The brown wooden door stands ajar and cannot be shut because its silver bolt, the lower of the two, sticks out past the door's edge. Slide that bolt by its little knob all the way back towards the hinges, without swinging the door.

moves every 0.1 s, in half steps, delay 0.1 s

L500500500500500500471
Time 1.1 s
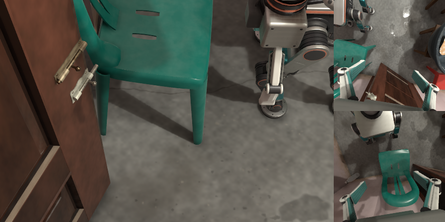C562 R517687509500600500499500400144e526621593 L548695379500600500499500400144e624659357

L491506500502502505500
L479512503503504513460e506524501
L462524505507508522460e510540503
L445534506508512529460
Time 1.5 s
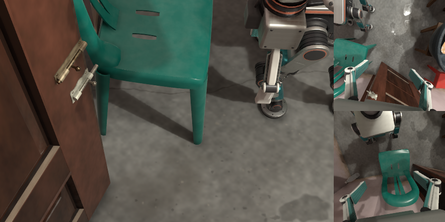C562 R517687509500600500499500400144e526621593 L546696379497600501498501400117e624660357

L430542509511516537460
L419548510511518544460
L409552512513518549460
L402554513513518549479
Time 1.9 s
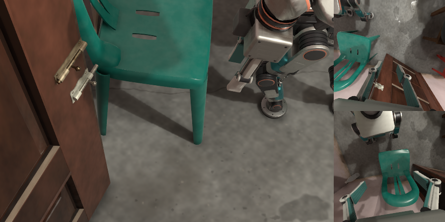C562 R517687509500600500499500400144e526621593 L536702381479597507489505401038e626667358

L396556515512520551500
L393556515512520551500
L390556518514520552500
L387556519514520552500
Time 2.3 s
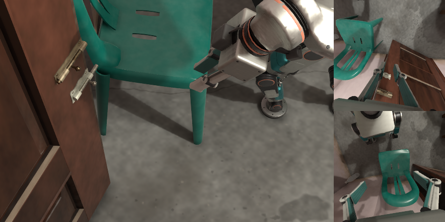C562 R517687509500600500499500400144e526621593 L520711383456588517477508403029e628677360

L384558522511518553500
L381558523511518553500
L381558523510516552500
L385554523509514549500e461570520
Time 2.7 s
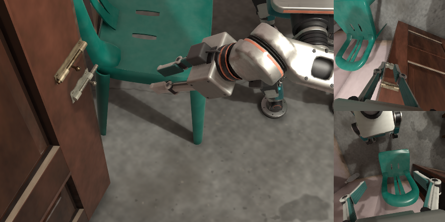C562 R517687509500600500499500400144e526621593 L502720386437572529465507407029e626686362

L400548521506512541500e458568521
L417538518505508534500
L442526513503506524500
L467516508502502514500
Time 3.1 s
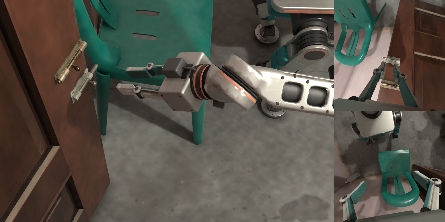C562 R517687509500600500499500400144e526621593 L486727389426557536458502409029e620696365

L485508503
hold
hold
hold
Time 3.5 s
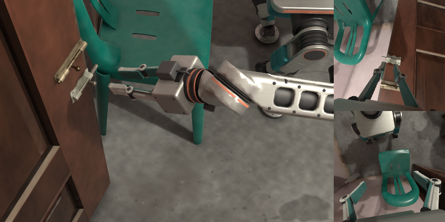C562 R517687509500600500499500400144e526621593 L483729390423553536457500410029e618700366

L497502501
L487512504
L470526511
L452542520
L437550526
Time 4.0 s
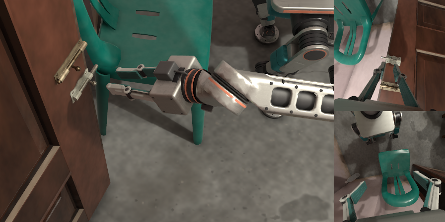C562 R517687509500600500499500400144e526621593 L482730391423553536457500410029e616700366

L439548527
L445540524
L461528520
L473518513
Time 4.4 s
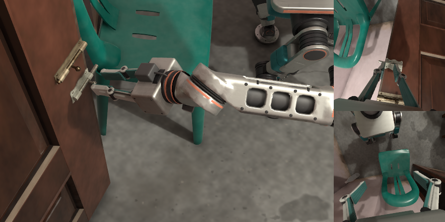C562 R517687509500600500499500400144e526621593 L474737394424553537457500410029e607703368

L485510508
hold
hold
L500502500500500500471
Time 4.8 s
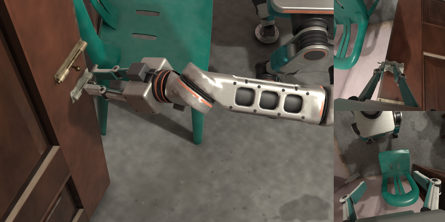C562 R517687509500600500499500400144e526621593 L469740396423553536457500410029e603705369

L500500500
hold
hold
hold
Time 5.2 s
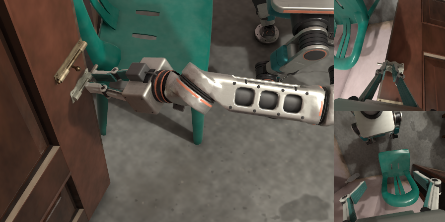C562 R517687509500600500499500400144e526621593 L469740396423553536457500410010e603705369

hold
hold
L498500495
L494500486
L487500473
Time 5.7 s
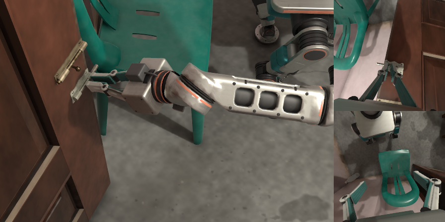C562 R517687509500600500499500400144e526621593 L469740396423553536457500410009e603705369

L481500461
L481500461
L484500465
hold
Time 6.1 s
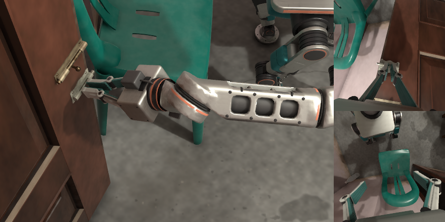C562 R517687509500600500499500400144e526621593 L467740392424553537457500410009e601705369

hold
hold
hold
L495500488497498501519
hold
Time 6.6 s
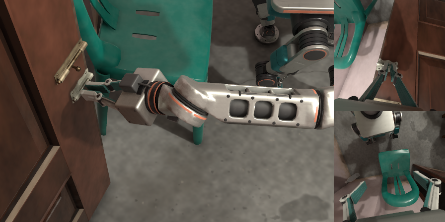C562 R517687509500600500499500400144e526621593 L466740390424553538456501410009e600706369

hold
hold
L503496499500498500515
L514490498
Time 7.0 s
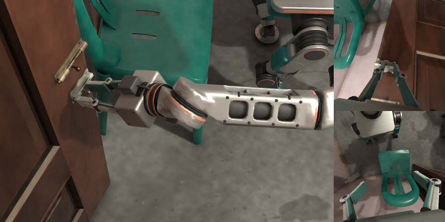C562 R517687509500600500499500400144e526622593 L466740389424553537457500410033e600706369

L530482493500500500523
L551466483
L571452475500500500515
L584442467e583464482
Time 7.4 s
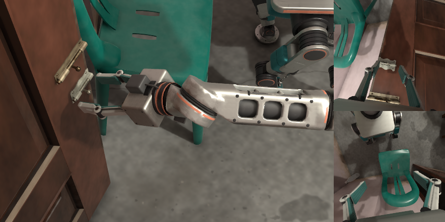C562 R517687509500600500499500400144e526621593 L471737387423553536457500410069e604703368

L589440462
L579446464
L563458469500502500500
L539474480
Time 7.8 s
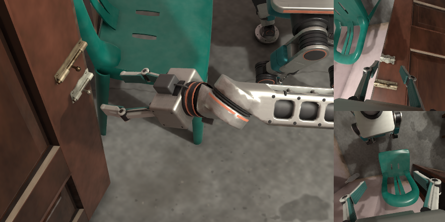C562 R517687509500600500499500400144e526621593 L482729383423553536458500409072e617698365

L521486490
hold
hold
hold
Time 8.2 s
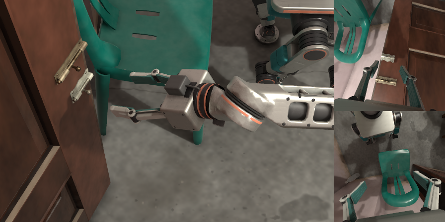C562 R517687509500600500499500400144e526621593 L487725380423553536457500410072e621698366

L500500500
hold
hold
hold
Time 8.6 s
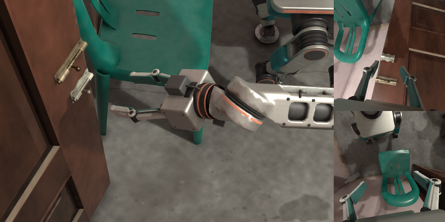C562 R517687509500600500499500400144e526621593 L487725380423553536457500410072e621698366

hold
hold
hold
hold
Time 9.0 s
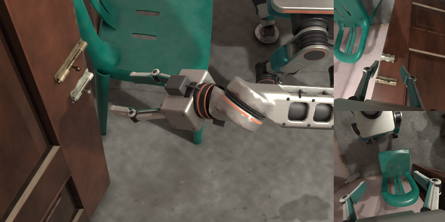C562 R517687509500600500499500400144e526621593 L487725380423553536457500410072e621698366

done
